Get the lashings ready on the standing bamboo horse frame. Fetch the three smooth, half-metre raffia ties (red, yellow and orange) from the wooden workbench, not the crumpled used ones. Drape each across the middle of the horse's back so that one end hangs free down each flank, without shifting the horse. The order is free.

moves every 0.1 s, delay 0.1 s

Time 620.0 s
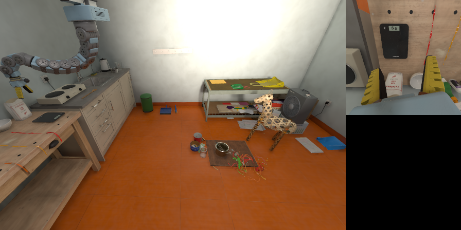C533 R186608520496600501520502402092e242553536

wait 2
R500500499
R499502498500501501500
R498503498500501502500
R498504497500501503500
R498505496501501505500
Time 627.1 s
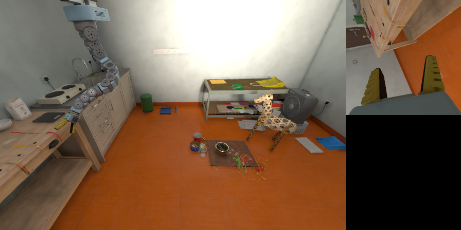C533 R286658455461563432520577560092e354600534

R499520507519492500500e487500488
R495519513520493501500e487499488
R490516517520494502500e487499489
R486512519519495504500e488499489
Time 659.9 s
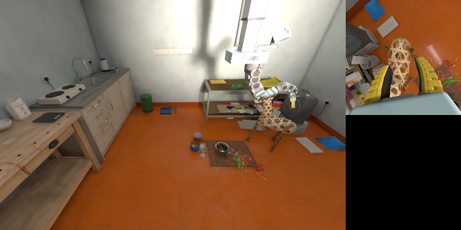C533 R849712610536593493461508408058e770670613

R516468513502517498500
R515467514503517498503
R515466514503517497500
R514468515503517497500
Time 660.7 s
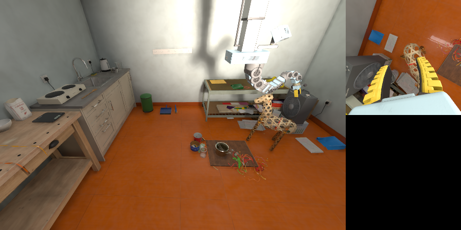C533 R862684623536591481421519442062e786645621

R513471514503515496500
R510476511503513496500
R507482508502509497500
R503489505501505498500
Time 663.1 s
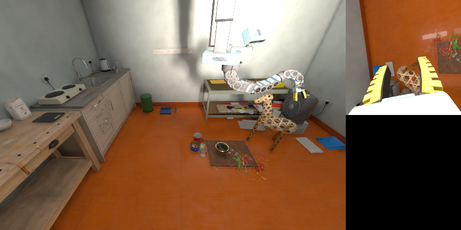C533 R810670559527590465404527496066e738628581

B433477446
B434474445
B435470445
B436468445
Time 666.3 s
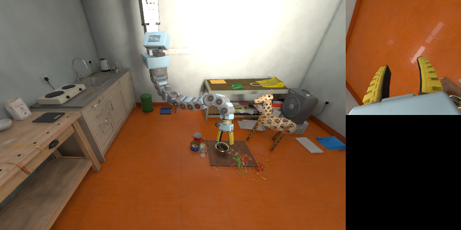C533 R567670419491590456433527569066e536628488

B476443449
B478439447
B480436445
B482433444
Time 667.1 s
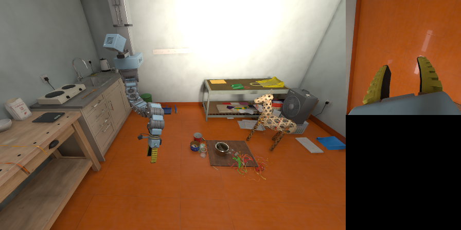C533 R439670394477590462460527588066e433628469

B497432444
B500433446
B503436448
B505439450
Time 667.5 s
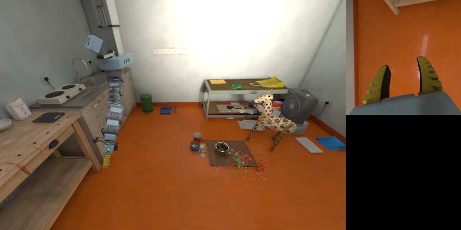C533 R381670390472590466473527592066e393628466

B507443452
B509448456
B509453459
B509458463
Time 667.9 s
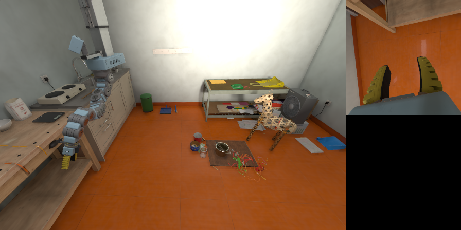C533 R320670391467590470488527595066e337628465

B510464467
B510469472
B508475477
B507480481
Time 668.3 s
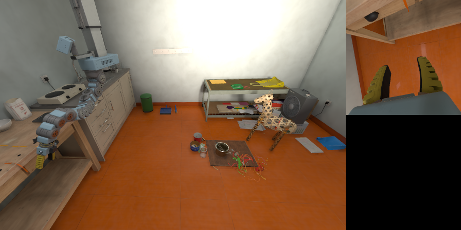C533 R285670394464590473497527596066e310628466

B506485486
B503490491
hold
hold
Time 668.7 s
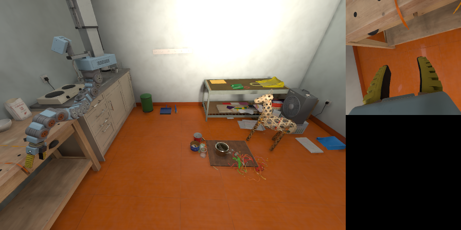C533 R274670396464590475500527596066e301628467

hold
hold
hold
hold
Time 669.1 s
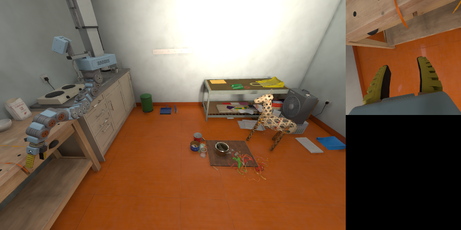C533 R275670396464590475500527596066e301628467

R496504500500500500497
R490509501
R482515502500500500492
R476520502500501500486
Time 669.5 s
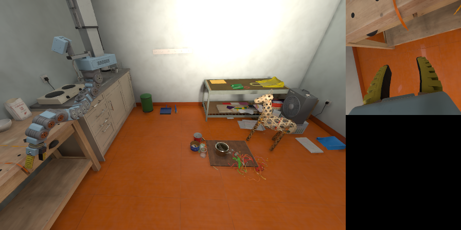C533 R270674396463590475500527596059e298631467

R470526503
R466529503500500499492
R466529504
R468526503499501500497
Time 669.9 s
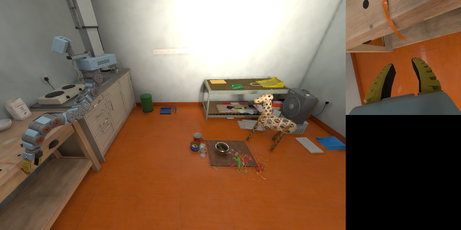C533 R258684397464590476501526596044e291637468

R474520502
R478513501499500500500
R480509501
R480508502
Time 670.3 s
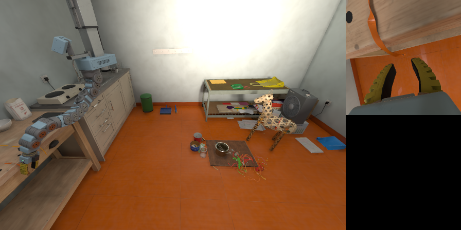C533 R246693399464590476502527596043e281643470

R483507501
R487505500
hold
hold
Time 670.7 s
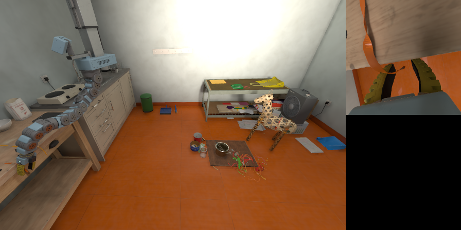C533 R240695399464590476502527596043e277643470

R500500500
R499500500500500500460
R499500500500500500460
R500500500500500500460
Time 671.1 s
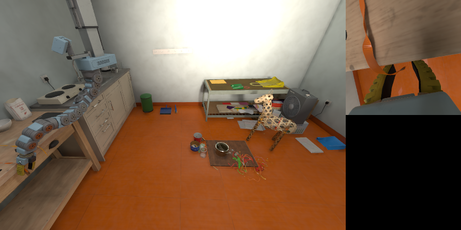C533 R240695399464590475502527596033e277643470

R500500500500500500467
hold
hold
hold
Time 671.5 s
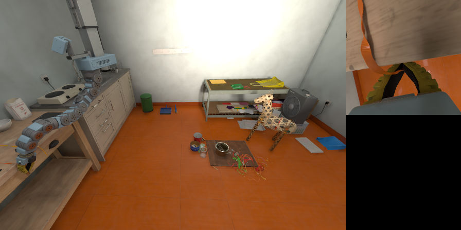C533 R240695399464590475502527596000e277643470

hold
hold
hold
R501500499
hold
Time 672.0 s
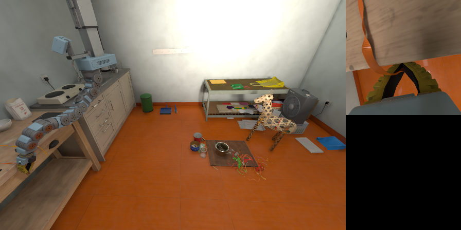C533 R240695399464590475502527596000e277643470

hold
hold
hold
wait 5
R504494500
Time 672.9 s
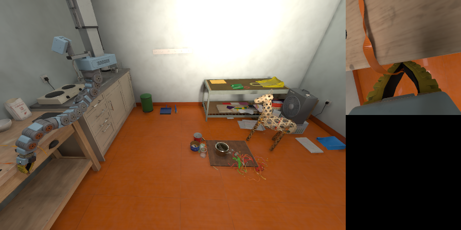C533 R240695399464590475502527596000e277643470

R509487500
R516477498
R521469497500498500500
R525466494501493500500
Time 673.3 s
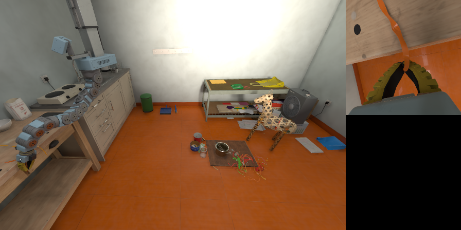C533 R247686398464590474501528596000e282640470

R526469492502489500500
R523474491502485501500
R521481491501483501500
R519485492501483500500
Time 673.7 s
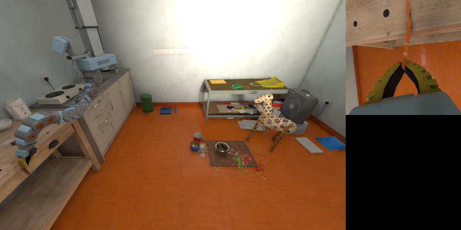C533 R256675395468590469483526595000e285634469

R519484491501482500500
R519483490500482501500
R519484491500483501500e498485503
R519484492499483501500
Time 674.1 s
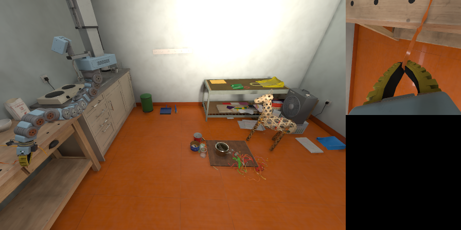C533 R266667390477590462455525586000e286627469

R518483492499483501500
R518486493499484501500
R516488494499485501500
R511491496499489501500
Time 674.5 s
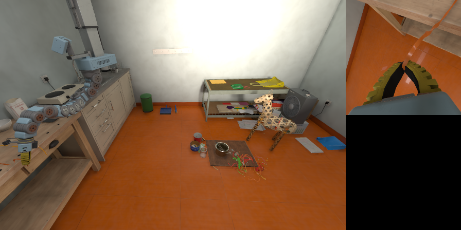C533 R274661387485589456435525572000e285622469

R506493497499493501500
R504496498
hold
hold
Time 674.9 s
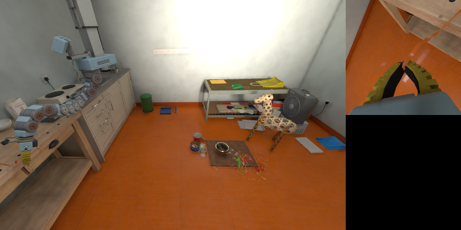C533 R275659386487588455430524567000e285621469

hold
hold
hold
hold
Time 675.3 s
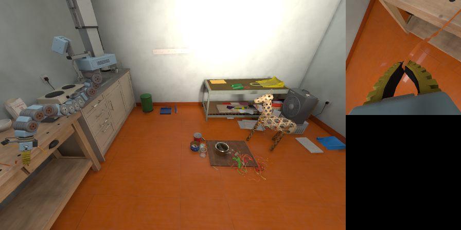C533 R275659386487588455430525567000e285621470

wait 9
R500500499 B500502501
B499505505
B496510510
B493515516
B492520521
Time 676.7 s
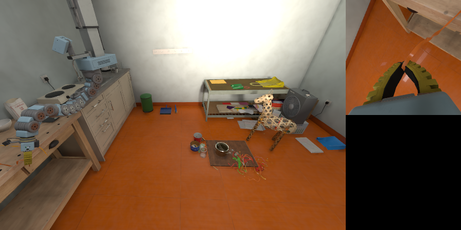C533 R283659385488588454429525566000e293620468

B491526526
B489531531
B488536535
B488542540
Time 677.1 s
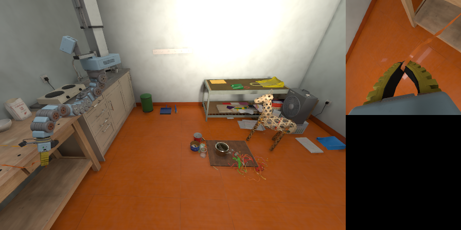C533 R310659382492588454424525561000e312620466

B488547544
B488551547
B489556550
B491560553
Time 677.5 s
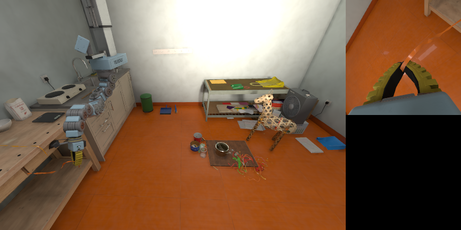C533 R361659380498588453417525550000e352620464

B493564555
B495566557
B497569559
B501571560
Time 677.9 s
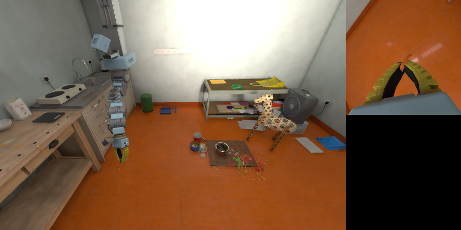C533 R436659385507588453409524533000e418620465

B505572561
B508571561
B511569560
B514568559
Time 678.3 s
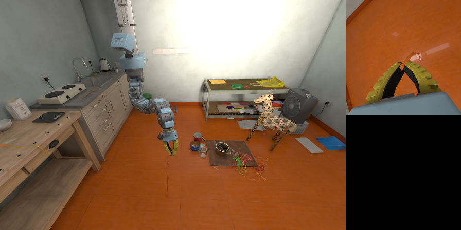C533 R508659397515588455404524516000e475620471

B516566557
B518562555
B521558553
B522553551
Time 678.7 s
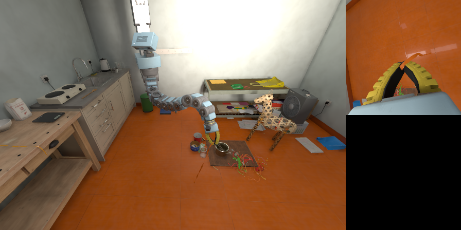C533 R565659413522588458403524501000e513620479

B522548548
B521543544
B520538539
B520533535
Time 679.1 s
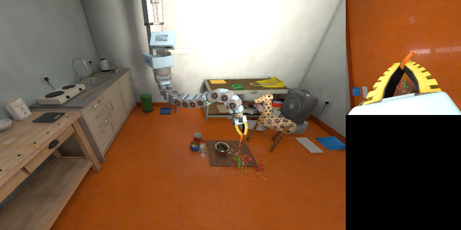C533 R620659434528588462404524485000e562620492

B518529531
B515524526
B513518521
B510513516
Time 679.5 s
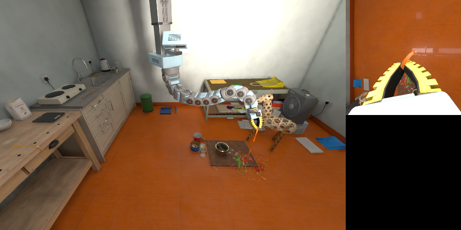C533 R648659448532588465406524476000e583620499

B506509511
B503504506
B502502503
B503504505
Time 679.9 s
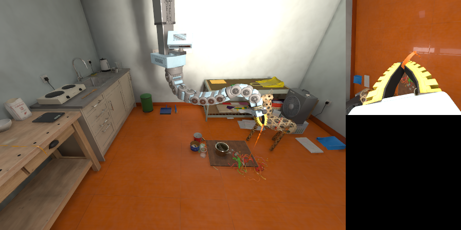C533 R656659452533588466407524473000e589620502

B507509510
B511514516
B515518522
B518522527
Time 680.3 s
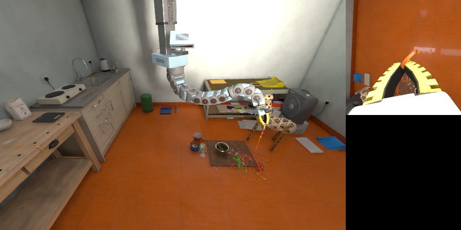C533 R667659458534588467408525470000e600620506

B522526532
B526529536
B530531540
B535534544
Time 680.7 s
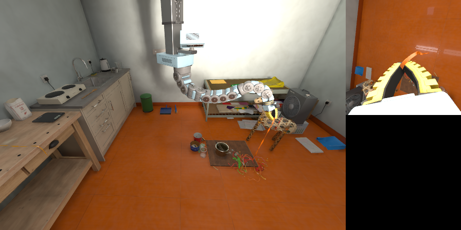C533 R696659476537588471411525461000e626620517

B539537548
B544538551
B548538554
B552538556
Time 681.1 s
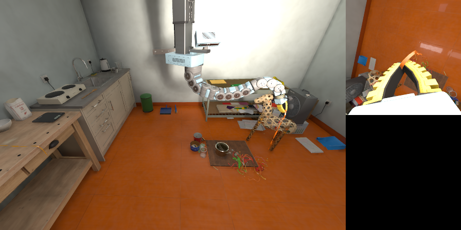C533 R731659501541588476417525449000e652620530

B556537558
B559537559
B562535560
B565531560
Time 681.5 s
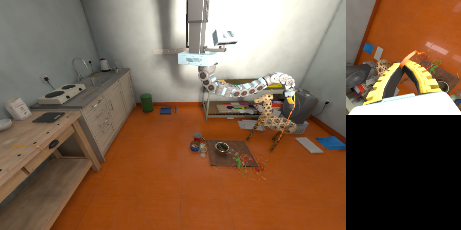C533 R779659541545588485429525434000e701620558

B566528560
B566525560
B565521559
B564518557
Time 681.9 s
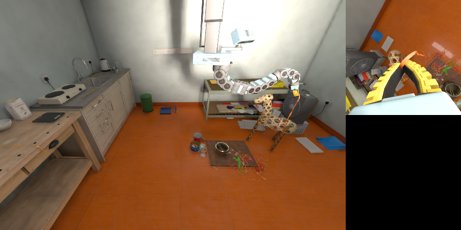C533 R816659581547588493443525422000e735620581

B562515555
B559511552
B555507549
B551505545
